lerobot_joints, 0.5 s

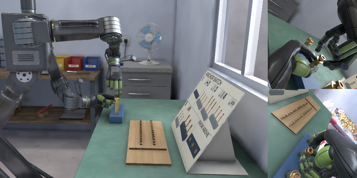R joints 95 1 -116 85 -83 103 -3, 419 -54 119, -2 -1 -100, -11 -99 1, 30, tips 14 24 124, 23 70 126, 6 70 125, -10 40 66, -22 39 59. L joints 15 5 -79 92 112 90 -5, 412 -53 80, 89 -44 -14, -44 -90 0, 12, tips 14 -32 124, 23 -59 125, 6 -59 125, -10 -43 56, -22 -42 51. Torso joints 438. Base. Camera 186 -1312 441, 24 94 -23, 97 -24 2
{"right_j1.pos": 94.8, "right_j2.pos": 1.3, "right_j3.pos": -115.5, "right_j4.pos": 85.2, "right_j5.pos": -83.3, "right_j6.pos": 102.7, "right_j7.pos": -2.7, "right_grip.pos": 32, "right_thumb_x.pos": 14.4, "right_thumb_y.pos": 24.3, "right_thumb_z.pos": 124.0, "right_index_x.pos": 23.3, "right_index_y.pos": 69.8, "right_index_z.pos": 125.7, "right_middle_x.pos": 6.5, "right_middle_y.pos": 69.7, "right_middle_z.pos": 125.0, "right_ring_x.pos": -10.0, "right_ring_y.pos": 40.0, "right_ring_z.pos": 66.0, "right_little_x.pos": -21.6, "right_little_y.pos": 38.7, "right_little_z.pos": 59.5, "left_j1.pos": 15.4, "left_j2.pos": 4.5, "left_j3.pos": -79.3, "left_j4.pos": 91.6, "left_j5.pos": 112.2, "left_j6.pos": 90.0, "left_j7.pos": -4.9, "left_grip.pos": 12, "left_thumb_x.pos": 14.3, "left_thumb_y.pos": -32.4, "left_thumb_z.pos": 124.3, "left_index_x.pos": 22.5, "left_index_y.pos": -59.4, "left_index_z.pos": 125.3, "left_middle_x.pos": 5.9, "left_middle_y.pos": -58.7, "left_middle_z.pos": 124.9, "left_ring_x.pos": -10.1, "left_ring_y.pos": -43.2, "left_ring_z.pos": 55.9, "left_little_x.pos": -22.1, "left_little_y.pos": -42.2, "left_little_z.pos": 51.0, "t1.pos": 438.1, "forward.pos": 0.0, "left.pos": 0.0, "turn_left.pos": 0.0}

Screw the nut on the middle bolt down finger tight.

{"right_j1.pos": 99.7, "right_j2.pos": 10.0, "right_j3.pos": -120.0, "right_j4.pos": 112.2, "right_j5.pos": -114.7, "right_j6.pos": 89.3, "right_j7.pos": -36.7, "right_grip.pos": 32, "right_thumb_x.pos": 14.5, "right_thumb_y.pos": 24.4, "right_thumb_z.pos": 124.0, "right_index_x.pos": 23.4, "right_index_y.pos": 70.3, "right_index_z.pos": 125.7, "right_middle_x.pos": 6.5, "right_middle_y.pos": 70.1, "right_middle_z.pos": 125.1, "right_ring_x.pos": -10.1, "right_ring_y.pos": 40.0, "right_ring_z.pos": 65.9, "right_little_x.pos": -21.3, "right_little_y.pos": 38.7, "right_little_z.pos": 59.4, "left_j1.pos": 15.4, "left_j2.pos": 4.5, "left_j3.pos": -79.3, "left_j4.pos": 91.2, "left_j5.pos": 112.3, "left_j6.pos": 90.0, "left_j7.pos": -4.8, "left_grip.pos": 0, "left_thumb_x.pos": 12.9, "left_thumb_y.pos": -49.7, "left_thumb_z.pos": 118.4, "left_index_x.pos": 21.5, "left_index_y.pos": -51.2, "left_index_z.pos": 122.6, "left_middle_x.pos": 5.4, "left_middle_y.pos": -48.3, "left_middle_z.pos": 120.1, "left_ring_x.pos": -10.3, "left_ring_y.pos": -43.4, "left_ring_z.pos": 55.7, "left_little_x.pos": -21.5, "left_little_y.pos": -41.7, "left_little_z.pos": 51.1, "t1.pos": 438.7, "forward.pos": 0.1, "left.pos": 0.0, "turn_left.pos": 0.0}
